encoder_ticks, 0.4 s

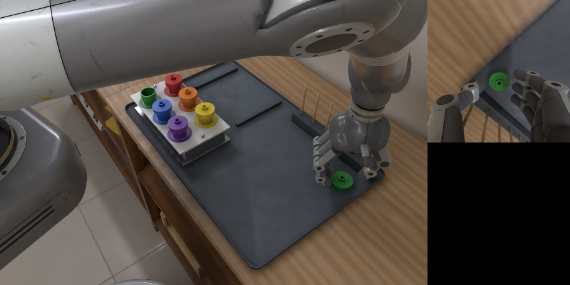R joints 55 74 40 82 -73 54 -126, 600 -292 48, 0 0 -100, -49 87 0, 58, tips 0 -42 176, 30 39 178, 0 39 178, -30 39 178. Torso joints 935. Camera 50 -412 690, 50 47 -73, 63 -77 -6
2673,2887,2507,2985,1212,2668,611,58,0,-42,176,30,39,178,0,39,178,-30,39,178,935

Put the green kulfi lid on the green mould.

2664,2912,2495,2968,1208,2649,619,58,0,-42,176,30,40,178,0,39,178,-30,40,178,935
